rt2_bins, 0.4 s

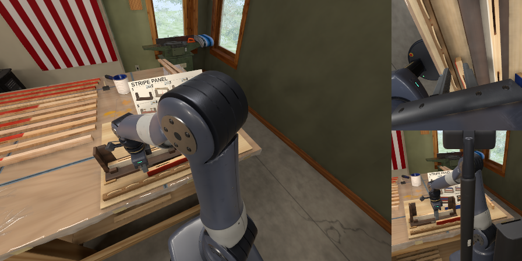R 405 186 96, 0 0 -100, 100 1 0, 29. Base. Camera 16 122 628, 66 -28 -70, -39 -92 0

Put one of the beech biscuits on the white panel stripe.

0 109 128 115 128 128 128 187 128 128 128
